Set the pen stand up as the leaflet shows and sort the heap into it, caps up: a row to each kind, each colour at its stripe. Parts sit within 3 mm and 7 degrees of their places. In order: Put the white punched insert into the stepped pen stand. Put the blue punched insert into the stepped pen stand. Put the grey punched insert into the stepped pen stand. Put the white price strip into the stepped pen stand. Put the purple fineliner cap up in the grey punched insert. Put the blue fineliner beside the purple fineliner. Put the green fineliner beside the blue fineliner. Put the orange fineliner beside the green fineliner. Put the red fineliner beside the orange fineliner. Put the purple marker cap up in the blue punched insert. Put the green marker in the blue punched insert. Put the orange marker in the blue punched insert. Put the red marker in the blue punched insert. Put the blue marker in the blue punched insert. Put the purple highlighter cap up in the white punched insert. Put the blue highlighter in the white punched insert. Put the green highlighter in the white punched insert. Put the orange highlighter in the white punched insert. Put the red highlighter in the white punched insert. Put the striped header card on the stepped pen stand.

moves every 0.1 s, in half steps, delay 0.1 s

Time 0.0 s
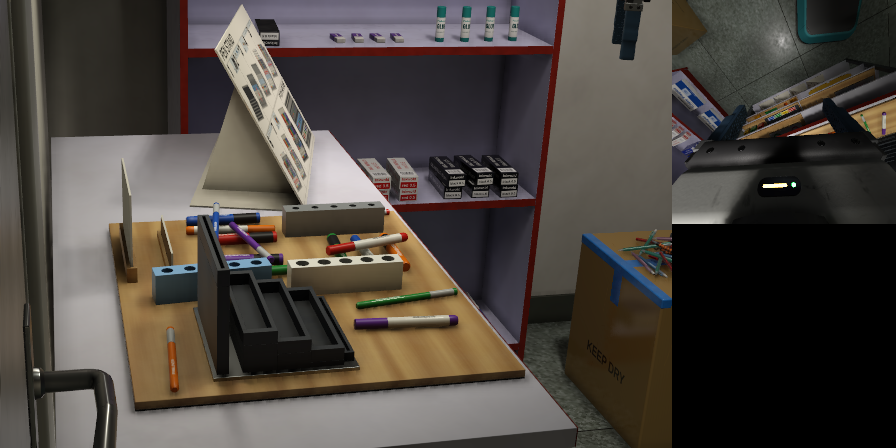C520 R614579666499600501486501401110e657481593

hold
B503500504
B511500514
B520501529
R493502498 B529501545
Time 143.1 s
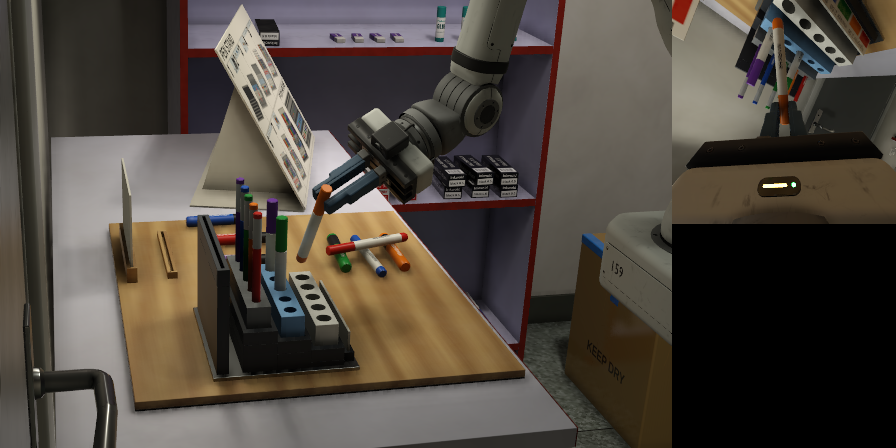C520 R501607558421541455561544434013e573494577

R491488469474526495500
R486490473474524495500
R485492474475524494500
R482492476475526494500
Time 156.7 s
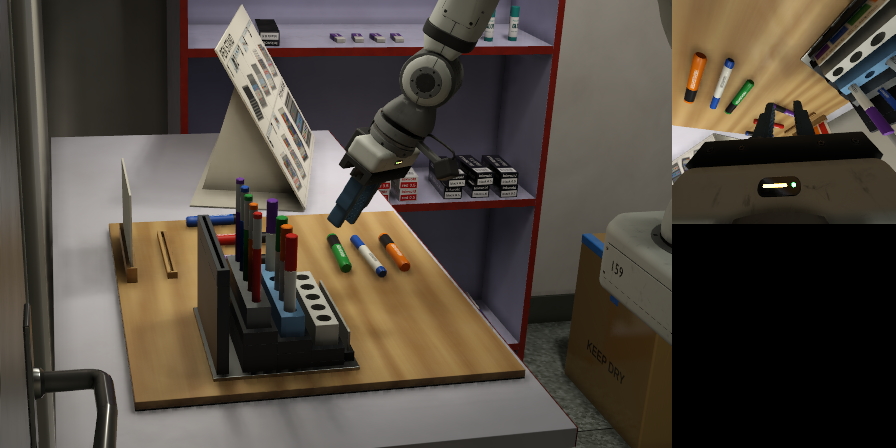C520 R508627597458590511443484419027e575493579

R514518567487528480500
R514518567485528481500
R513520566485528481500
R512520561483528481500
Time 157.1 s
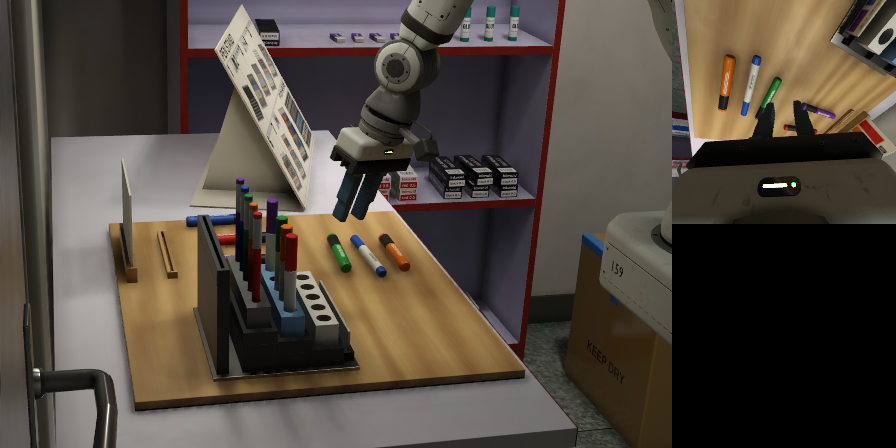C520 R511631612474596508426486435027e572497588

R511520557483526481500
R510520553483526481500
R509520548483526481500
R509520541480524480500
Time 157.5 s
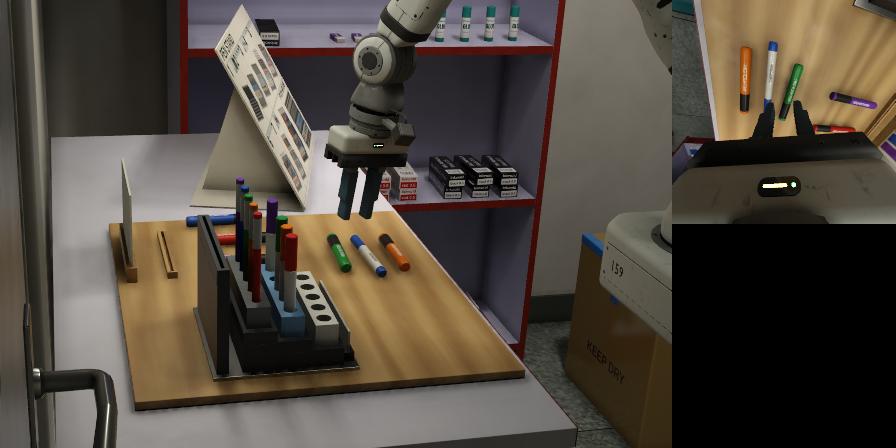C520 R514636624490599497412490453027e568503598

R510520535480522480500
R508520527480518480500
R505518519481516482500
R504516512485512487500
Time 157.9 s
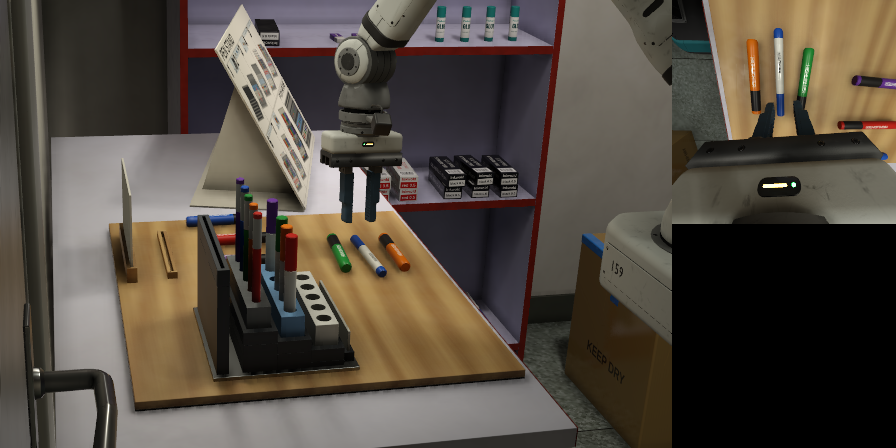C520 R515640630503598482405497468027e564512607

R505516506490508490500
hold
R500502500499500498500
hold
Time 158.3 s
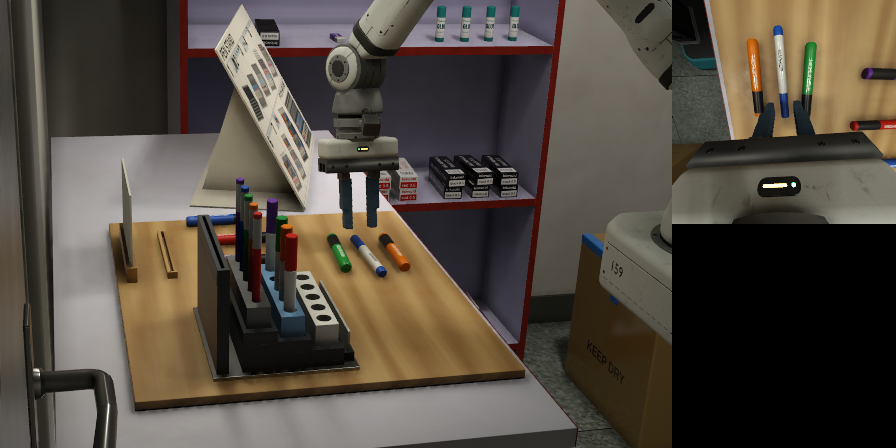C520 R516642631506597477404500471027e562515610

R500500500
R500504500
R500518500
R500534500
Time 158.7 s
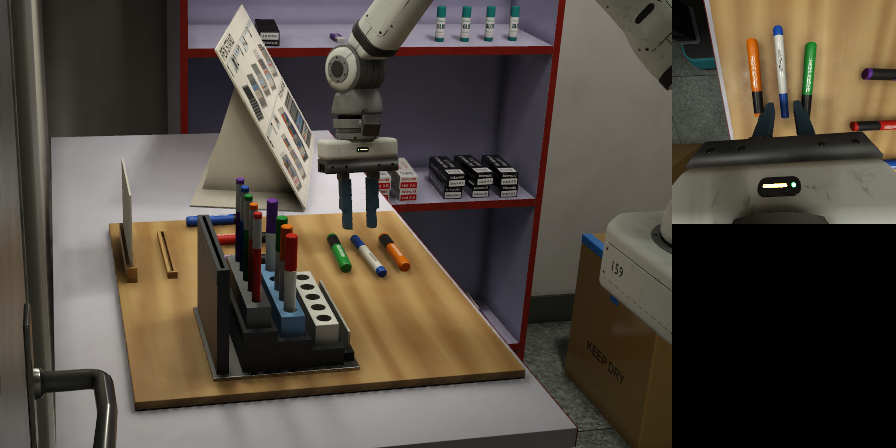C520 R516644631507597477404500471027e561516610

R500536500
R500528500498500501473
R500516500
R501506502
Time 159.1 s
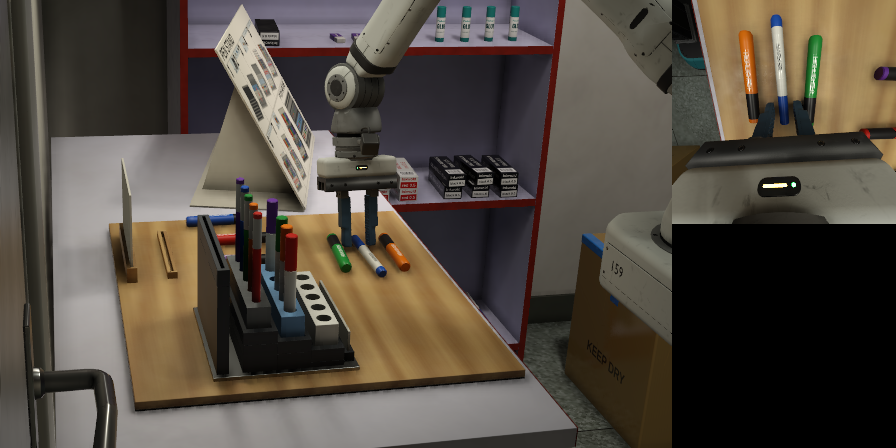C520 R516650631506597477404499471027e559520612

hold
hold
hold
hold
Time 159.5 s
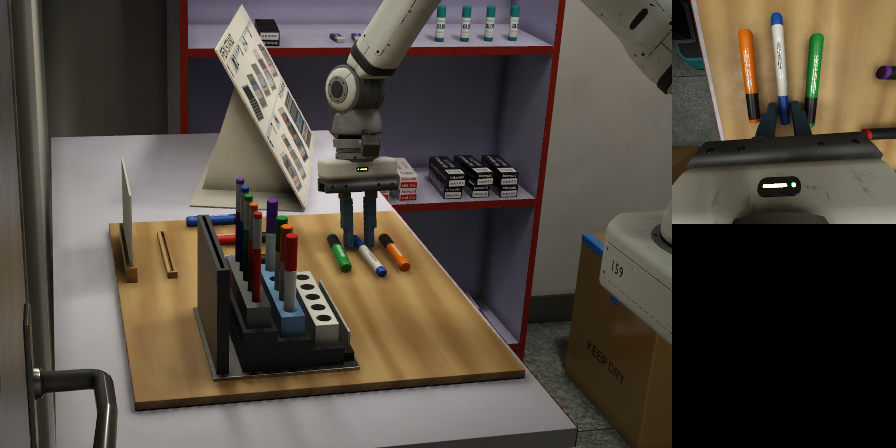C520 R516650631506597477404499471014e559520612

hold
hold
R499484498505498504500
R499466496510494507500
